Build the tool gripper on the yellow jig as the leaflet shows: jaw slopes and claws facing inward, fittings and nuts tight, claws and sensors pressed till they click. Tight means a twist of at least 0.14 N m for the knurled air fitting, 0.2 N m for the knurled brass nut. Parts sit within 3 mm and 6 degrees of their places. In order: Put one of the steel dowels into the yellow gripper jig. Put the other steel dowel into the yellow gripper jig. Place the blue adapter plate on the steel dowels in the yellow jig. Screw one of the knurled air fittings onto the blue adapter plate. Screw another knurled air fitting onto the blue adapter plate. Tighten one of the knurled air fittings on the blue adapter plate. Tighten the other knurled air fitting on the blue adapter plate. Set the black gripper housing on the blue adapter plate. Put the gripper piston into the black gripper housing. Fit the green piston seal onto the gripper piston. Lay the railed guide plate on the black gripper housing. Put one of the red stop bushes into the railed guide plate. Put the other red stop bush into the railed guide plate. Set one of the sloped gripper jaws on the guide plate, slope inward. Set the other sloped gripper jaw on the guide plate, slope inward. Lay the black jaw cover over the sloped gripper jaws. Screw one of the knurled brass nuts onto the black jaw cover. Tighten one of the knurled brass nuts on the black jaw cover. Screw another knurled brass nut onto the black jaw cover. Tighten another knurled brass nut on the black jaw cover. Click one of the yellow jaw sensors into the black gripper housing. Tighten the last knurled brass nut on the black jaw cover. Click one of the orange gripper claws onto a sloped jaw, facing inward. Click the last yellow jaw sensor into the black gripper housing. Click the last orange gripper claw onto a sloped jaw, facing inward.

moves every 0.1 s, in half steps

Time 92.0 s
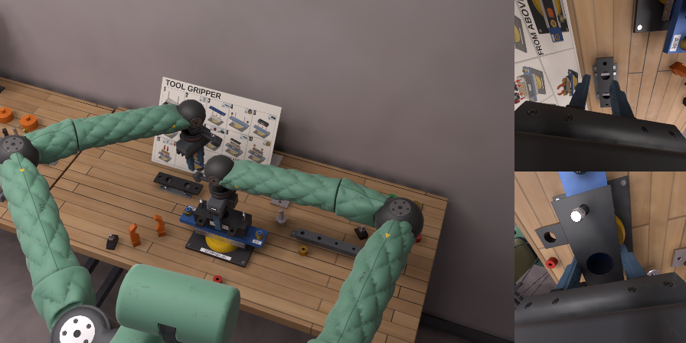C547 R477867540501600500536500593058e589796482 L454860591500600500437500422033e346786526

R501514496
R501500496
hold
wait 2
R501496497500500500510
R501496497500500500508
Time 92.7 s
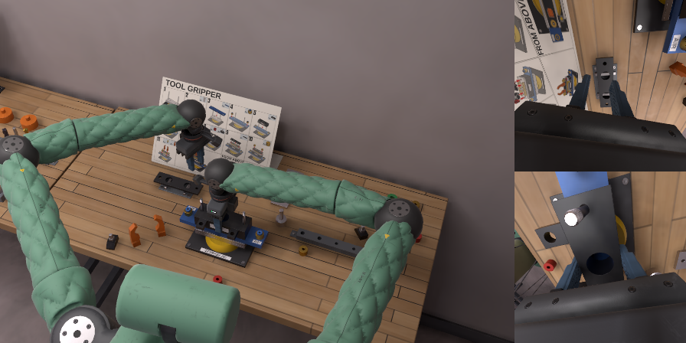C547 R477869539501600500537500593058e589797483 L454860591500600500437500422033e346786526

hold
hold
R499486498
R501458497
R509434501
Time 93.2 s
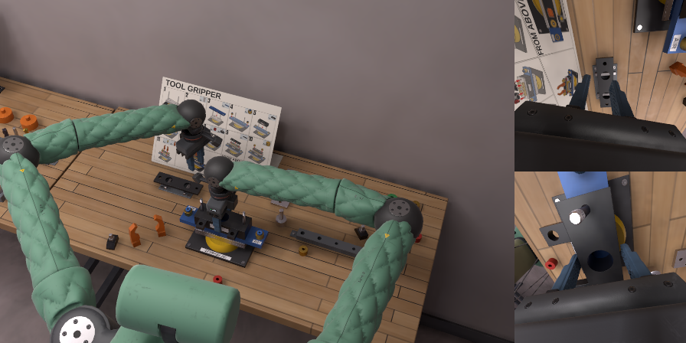C547 R477865540501600500537500593066e589795482 L454860591500600500437500422033e346786527

R524422508
R550436522500500500487
R579464538
R598492548
R603502550
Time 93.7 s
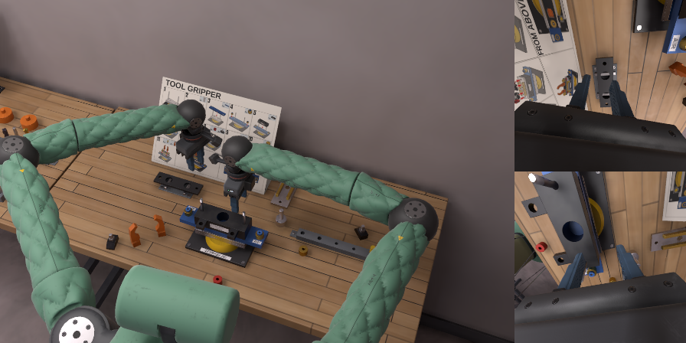C547 R492853547500600500536500593053e597791477 L454860591500600500437500422033e346786527

R603502550
R600500547502500499500e527510482
R600500547 L511494490500494500500
R601500545 L535494479500488500500
R605504543 L564496464500480500500e554492525
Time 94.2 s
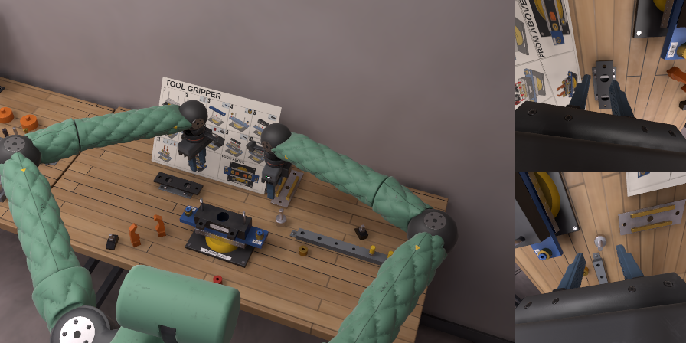C547 R519854561500600500536500593053e608793469 L457860589500600500441500420033e347786527

R605508539 L586496455501472502500e568488531
R606510534 L596494449501468502500e578492534
R607510532 L599492445500468500500e582492532
R604510529 L598494446499468498500e583492530
R605512526 L596494447499468498500e587492529
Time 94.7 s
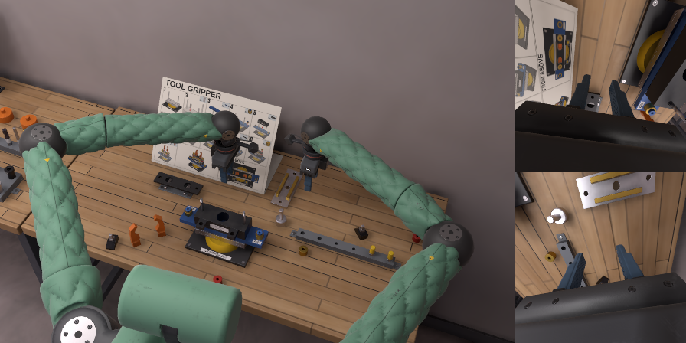C547 R547858571500600500537500593053e615796463 L482859577500600500465500406033e364781534

R605514522 L596494447500468500500
R610518518 L599494445500468500500
R612520515 L601494445500468500500
R612522511 L601494445500466500500e600494519
R607520508 L596500449500468500500e599496516
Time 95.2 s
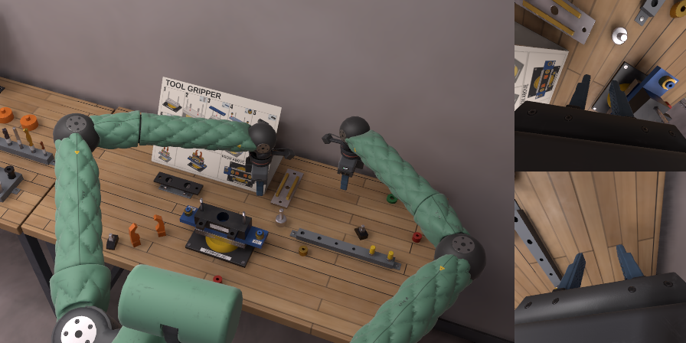C547 R576864576500600500536500593053e622800457 L508859563499600500495500400033e386777539

R605520509 L589512451502470499500e594504513
R609522508 L567530461500476500500e579518512
R609522508 L533544480e551530512
R601528509 L505540496499498498500
R594536509 L496520499
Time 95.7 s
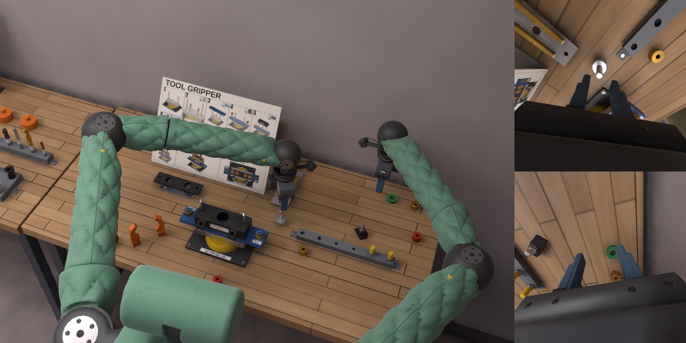C547 R605871579500600500536500593053e625804453 L522867556499600499511500401033e401779541

R572546506 L496502499
R534552501
R508544499
R497520499
hold
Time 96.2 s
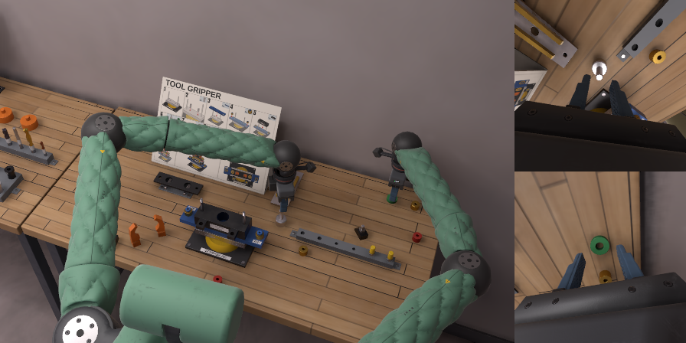C547 R615882580500600500537500593053e626810453 L523868556500600499511500401033e400779541

hold
hold
hold
L497498499
R494496500 L496498499
hold
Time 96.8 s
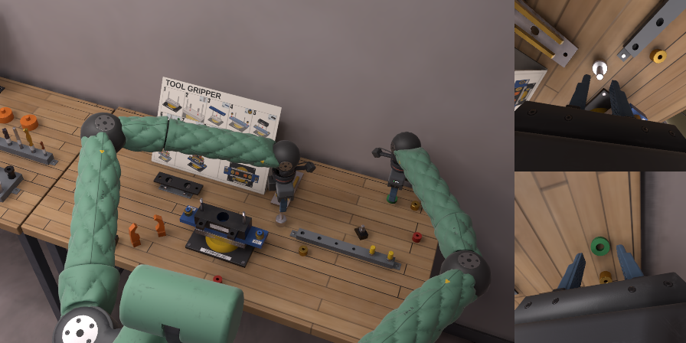C547 R614882580500600500536499593053e626810453 L522868556500600499511499401033e400779541

hold
hold
L497516499502500499500
L497534499
L497544499
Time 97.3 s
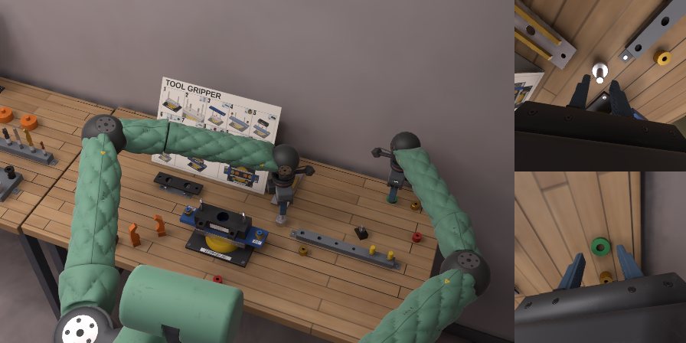C547 R614882580500600500537499593053e625810453 L522873556500600500511500401033e400781542

L497542499
L497532499
L497518499
L497508497
hold
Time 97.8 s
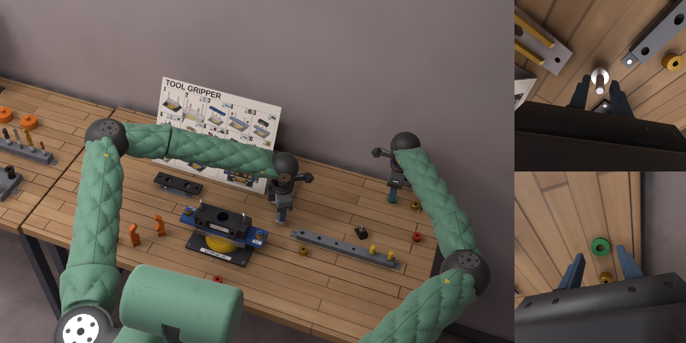C547 R614882580500600500537499593053e626810453 L522880556500600500511500401033e401786543

hold
L498496501500500500467
hold
hold
hold
R497496499
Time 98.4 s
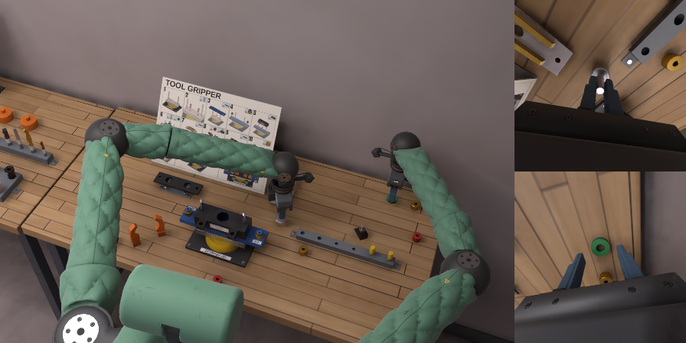C547 R614882580500600500537500593053e625810453 L522879556500600500511500401013e401786543

hold
L497494499
L497472499
L494448496e503482497
L478426491e480468492
L458416483e462468490
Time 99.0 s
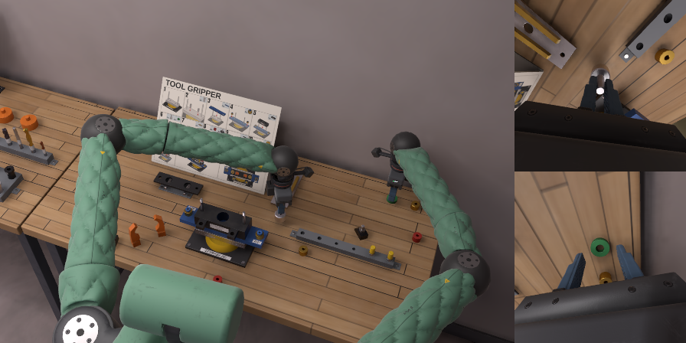C547 R614882581500600500536500593053e625810453 L520870555500600500511500401013e398780541

L441414478500498500500e447470487
L432414477e439470484
L432420476e438474482
L429420474500498500500e436478480
L429424472e435478479
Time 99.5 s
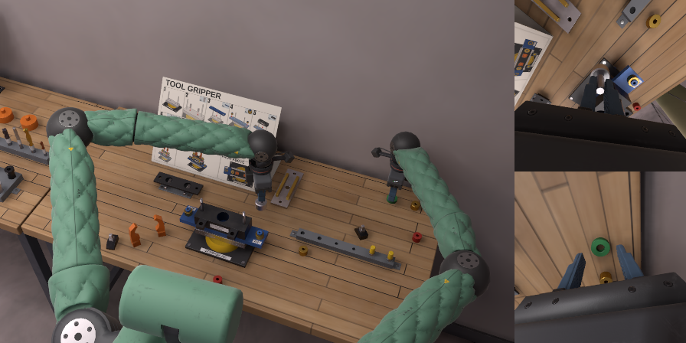C547 R614882580500600500537499593053e625810453 L504849549500600501512501401013e380770536

L424426472498498501500e432480476
L420438471498498501500e431488474
L414454467498496501500
L415492469
L424530472
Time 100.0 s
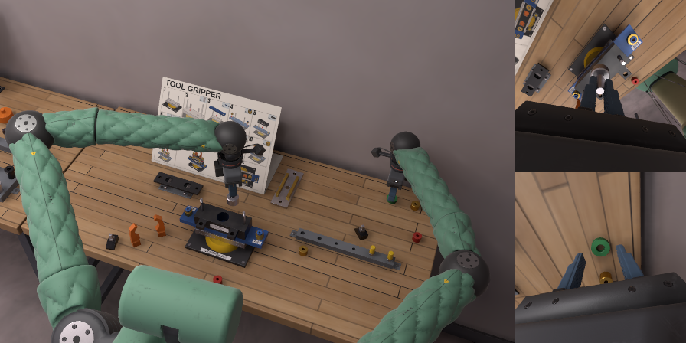C547 R614882580500600500537499593053e625810454 L483837542501600500514500401013e358767527

L453552483
L485550493
L501532497e515514512
hold
hold
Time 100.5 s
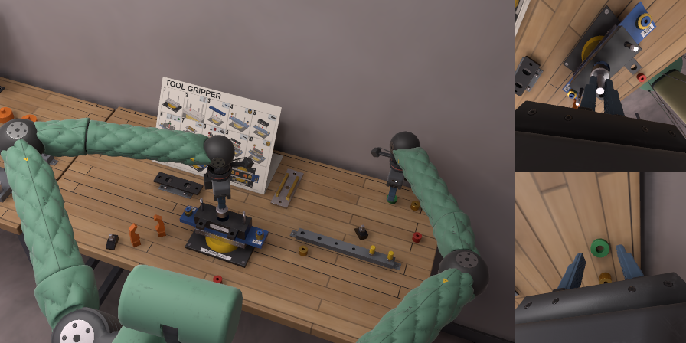C547 R614882581500600500536500593053e625811454 L477847540500600500515500401013e353771526

hold
L499496496
hold
hold
L503498497
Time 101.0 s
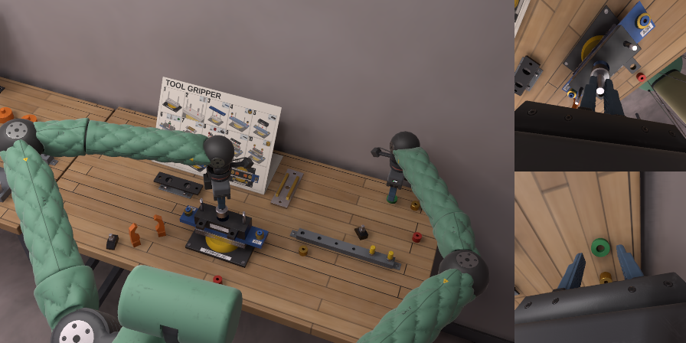C547 R614882581501600500537499593053e625811454 L477847540500600500514500401013e352771526

hold
L501496497
hold
hold
L499506498502498499500
L501514497
